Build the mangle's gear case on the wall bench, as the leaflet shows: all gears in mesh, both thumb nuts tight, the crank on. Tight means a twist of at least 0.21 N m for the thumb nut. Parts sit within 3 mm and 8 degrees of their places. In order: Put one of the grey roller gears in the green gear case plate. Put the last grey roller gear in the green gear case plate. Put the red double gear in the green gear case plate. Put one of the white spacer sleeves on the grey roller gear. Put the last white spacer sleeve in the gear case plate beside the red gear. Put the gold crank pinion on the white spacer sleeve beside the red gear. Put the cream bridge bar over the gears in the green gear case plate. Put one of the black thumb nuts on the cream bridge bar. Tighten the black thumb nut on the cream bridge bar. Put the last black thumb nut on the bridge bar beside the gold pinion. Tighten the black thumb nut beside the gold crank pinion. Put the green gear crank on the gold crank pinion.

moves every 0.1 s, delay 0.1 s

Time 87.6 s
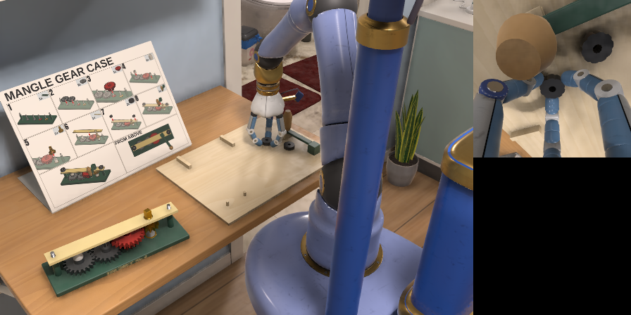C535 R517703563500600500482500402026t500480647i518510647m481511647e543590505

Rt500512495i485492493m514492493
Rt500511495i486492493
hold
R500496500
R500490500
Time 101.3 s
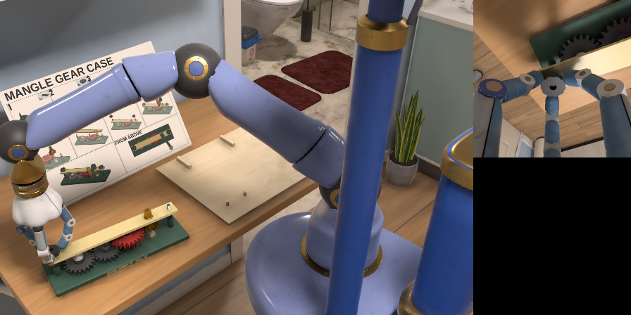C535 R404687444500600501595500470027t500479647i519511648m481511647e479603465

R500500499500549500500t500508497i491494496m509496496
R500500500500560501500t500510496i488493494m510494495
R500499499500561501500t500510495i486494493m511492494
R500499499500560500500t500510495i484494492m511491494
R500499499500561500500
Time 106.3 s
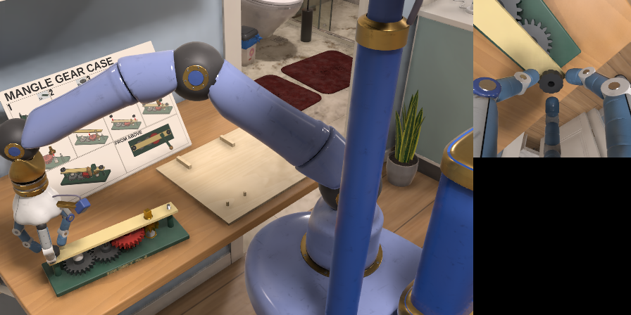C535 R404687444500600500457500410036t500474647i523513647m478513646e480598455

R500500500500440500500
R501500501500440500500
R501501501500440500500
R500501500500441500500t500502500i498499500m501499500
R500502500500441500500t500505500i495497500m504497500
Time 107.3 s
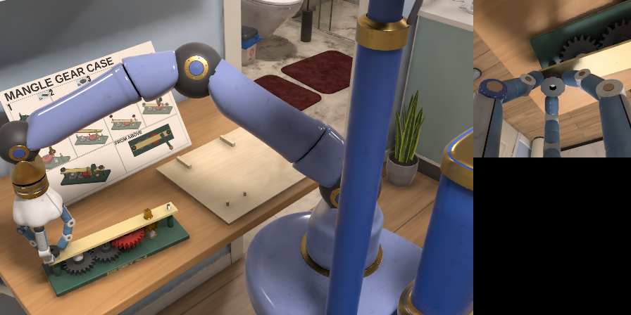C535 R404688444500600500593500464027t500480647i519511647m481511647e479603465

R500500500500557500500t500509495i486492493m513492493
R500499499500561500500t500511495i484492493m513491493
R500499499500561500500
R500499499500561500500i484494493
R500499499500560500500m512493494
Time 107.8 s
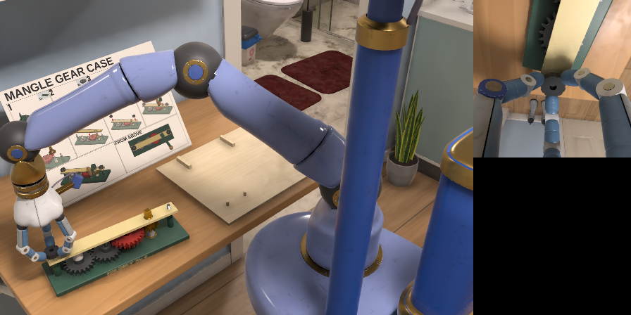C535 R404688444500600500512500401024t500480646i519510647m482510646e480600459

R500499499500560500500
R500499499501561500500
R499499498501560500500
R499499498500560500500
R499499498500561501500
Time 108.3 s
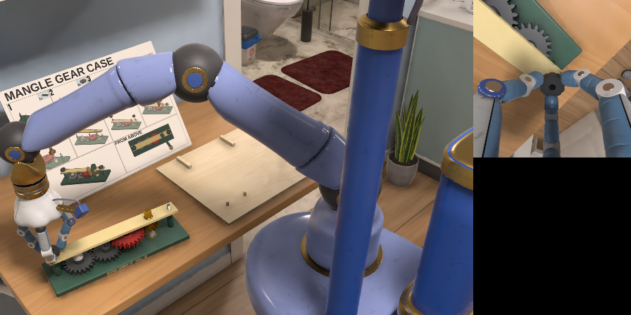C535 R404688445500600500417500445024t500480647i518510646m482509646e480598451

R499499499500561500500
R499499499500560500500
R499499499500560500500i487494494m514494493
R499499498500561501500
R499499498500560501500
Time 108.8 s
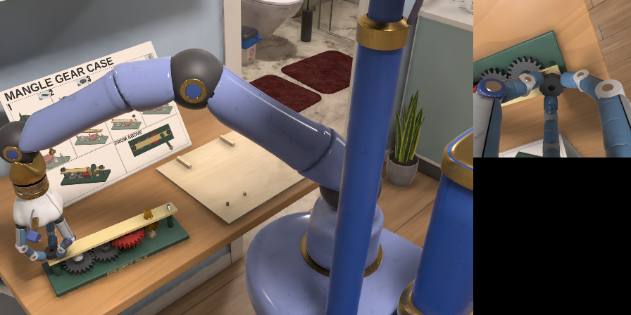C535 R404688445500600500413500550024t500480647i516510646m481509646e480597445

R499499499500561500500
R499499499500560500500
R499499499500560500500
R499499498500561500500i489492494m515494493
R499499498501560500500
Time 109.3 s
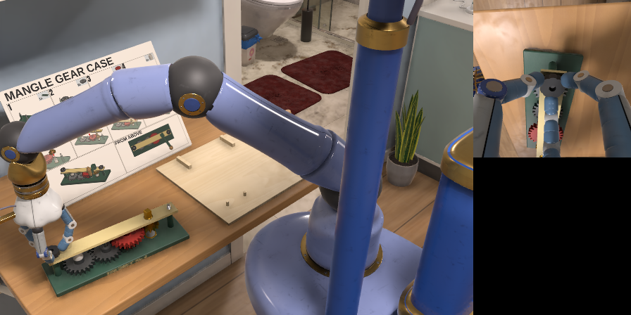C535 R404688445500600500519500598024t500481646i516511646m481511646e480598438

R500499498501560500500e500503482
R500499498500560500500t500508496i490492495m513493494
R500499499500560500500t500503499i495497498m505497498
R500499499500558500500t500499500i499500500m499499500
R500499498500540500500t500498500i499501499m498500500
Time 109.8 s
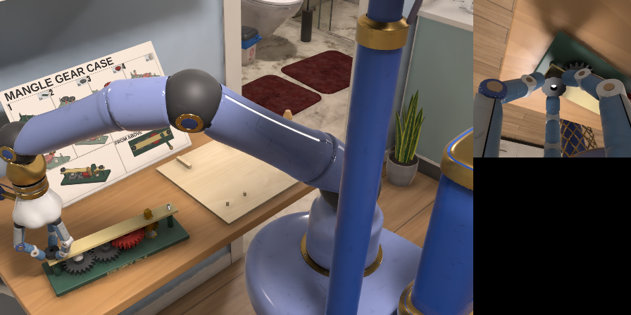C535 R404688445500600500592500539026t500481646i520511647m482512646e480599430

R500499498500517500500t500498500i499501499m497500500
R500500499500504500500t500497500i499502499m497501500
Rt500496500i499502499m496502500
Ri499502499m498501500
R501500500500498500500i498502499
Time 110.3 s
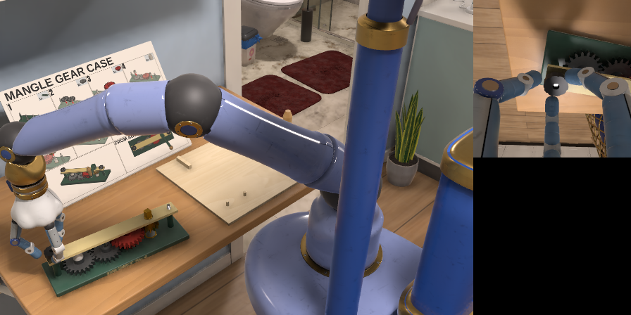C535 R404688444500600500597500524034t500477646i522513647m478513646e480600429

R501499500500480500500
R501498500500457500500i498501499
R500497500500444500500
R500497501500441500500
R500498501500441500500i500499500
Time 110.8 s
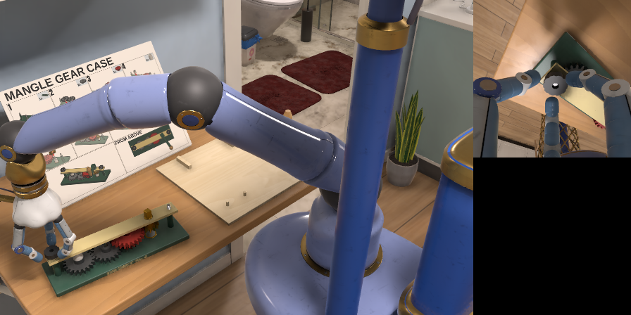C535 R404687444500600500556500583034t500476646i520515646m477513646e480598434

R500499501500440500500t500499500i501499500
R500500500500441500500
R500500500500440500500t500499500i502499500
R501500501500440500500t500499500
R501500501499440500500
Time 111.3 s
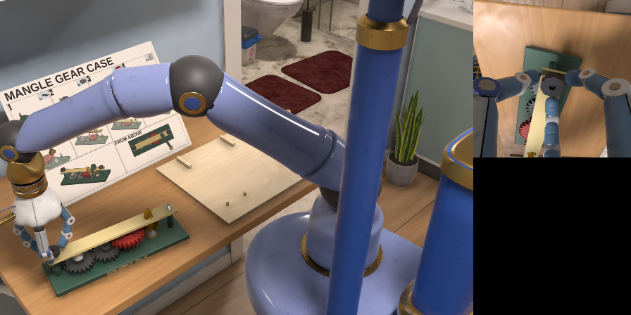C535 R404687444500600501442499582035t500475646i522513646m477513646e480597441

R500500500499441500500
R500499500500440500500
R500499500500440500500
R500500501500441500500
R500500501500442500500
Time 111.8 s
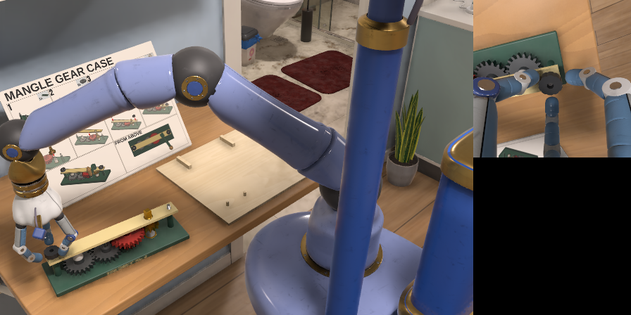C535 R404687444499600500400499496036t500474646i523513646m477513646e480597448

R501500500500441500500
R501500500500440499500
R500500501500441499500
R500500501500440500500
R500500500500440500500
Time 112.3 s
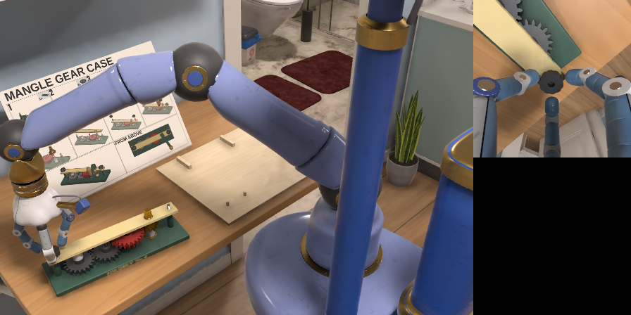C535 R404687444500600500467500406036t500474646i523513646m477513646e480598455

R500500500500440500500
R500500500500440500500
R501500501499441500500
R501501500499440500500t500501500m501500500
R500503500500441500500t500504500i495497500m504498500
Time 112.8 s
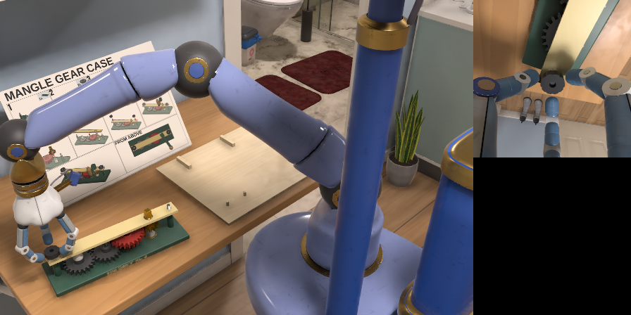C535 R404687444500600500561500421036t500474646i523513646m478513646e480601462

R500503500500442500500i492495500
R500501501500456500500t500504500i495497500m504498500
R500500500500477500500t500504500i501500500m504498500
R500500500500509500500t500504501m500499500
R500500500500540500500t500500499i498497499m502499499
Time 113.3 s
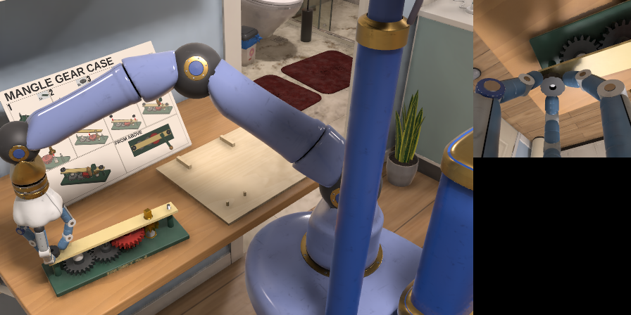C535 R404688444500600500593500464027t500480647i520512647m481511647e479603465

R500500500500557500500t500504498i492495497m507496497
R500500500500561500500t500508496i486492495m512493494
R500499499501560500500t500510496i484493493m514491493
R500499499501560500500
R500499499500560500500m512492494
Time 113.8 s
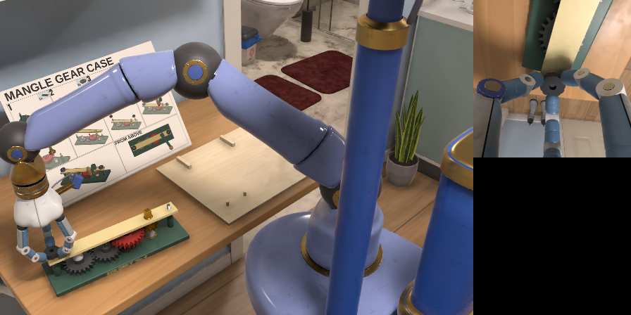C535 R404688444500600500513500401024t500480646i519509646m483510646e479600459

R500499499500561500500
R499499499500561500500i486495494
R499499499500561500500
R500499499500560500500
R500499499501561500500
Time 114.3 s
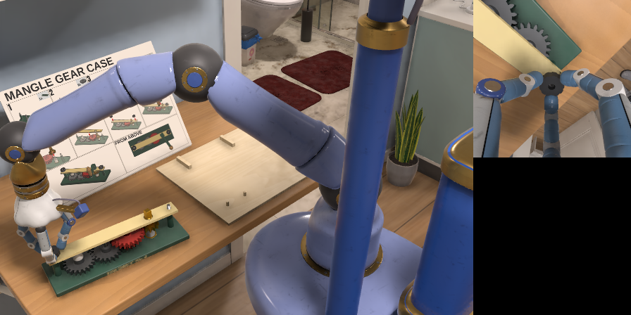C535 R404688444500600500417500445024t500479646i518509646m482509646e480598452

R499499499501561500500
R499499499500561500500
R499499499500560501500
R499499498500561501500
R499499498500561500500e500500482
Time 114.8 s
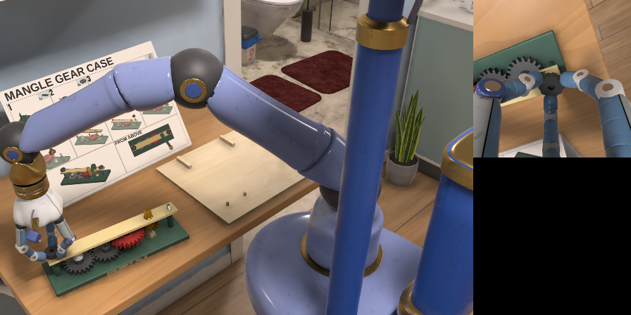C535 R404688445500600500420500560024t500480646i516510646m481508647e480597445

R499499499500560500500t500511495i489493494
R499499498500561500500
R500499498500560500500
R500499498500560500500
R499499498500560500500
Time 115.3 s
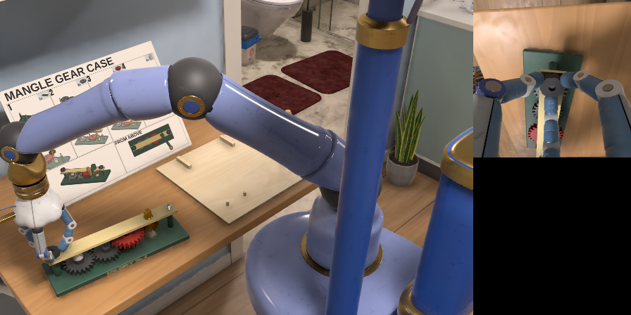C535 R404688445500600500518500598024t500481646i517511646m481510647e480598437

R499499498500561500500
R500499498501561500500t500507497i490492495m512493494
R500499498500560500500t500503499i496497498m505497498
R500499498500558500500t500499500i499500500m499499500
R500499498500541500500t500498500i499501500m498500500
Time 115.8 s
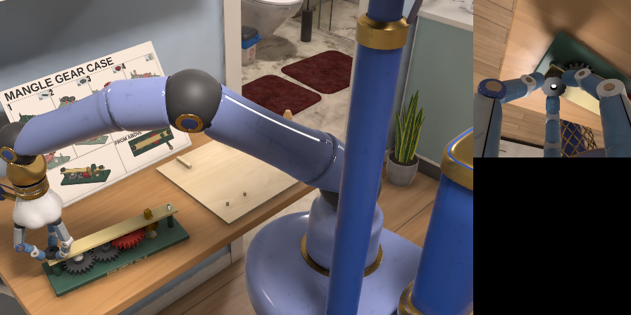C535 R404688445500600500592500539026t500481646i520511647m482512647e480599430

R500500498500517500500t500498500i499501499m497500500
Rt500497500i499501499m497501500
Rt500497500i499502499m497502500
Ri499502499
R501500500500489500500i498502499m498501500
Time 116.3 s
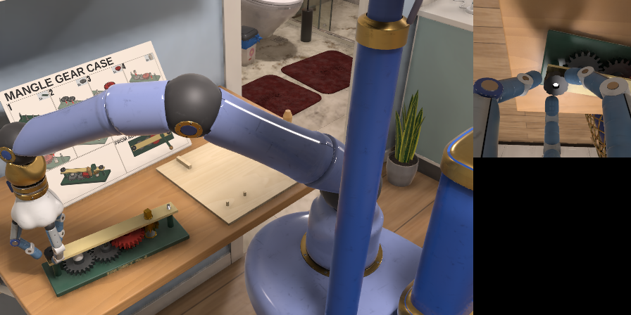C535 R404688444500600500597500524033t500477646i523513647m478513647e480600429

R500498500500467500500i497501498
R500497501500450500500
R500497501500443500500i498500499
R500498500500443500500i499499500
R500499500500442500500t500499500i501499501
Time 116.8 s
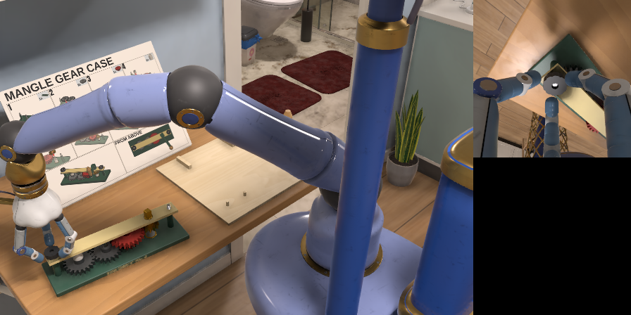C535 R404687444500600500547500588033t500477646i520514645m477513647e480598434

R500499501500442500500t500498501i502499501m501500500
R501499501500442500500
R501500500500443500500
R500500500499443500500t500499500
R500500501499443500500
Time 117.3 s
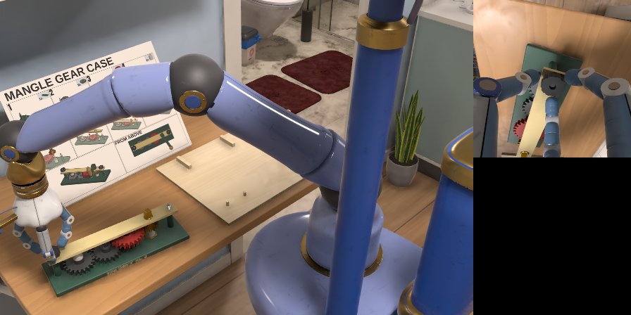C535 R404687444500600500446500584035t500475647i522513646m478513647e480597441

R500500501500442500500
R500500501500442500500
R500500500500442500500
R501500500500443500500
R501500500500442500500
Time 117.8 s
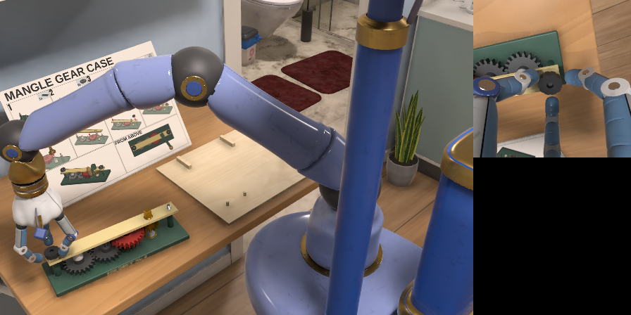C535 R404687444499600500400499493035t500474646i522513646m478513647e480597448

R500500501500443500500
R500500501500442500500
R500499500500442499500
R500499500500443499500
R500500500500443500500
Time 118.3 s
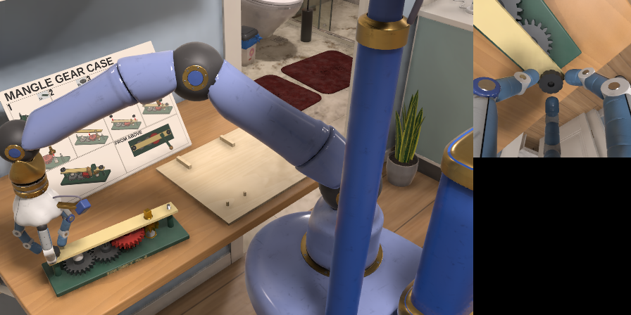C535 R404687444500600500457500410035t500474646i522513646m478513647e480598455

R501500500500443500500
R501501501500442500500
R500502501499443500500
R500502500499443500500t500505500i496498500m505497500
R500502500500443500500t500510500i491495500m509494500
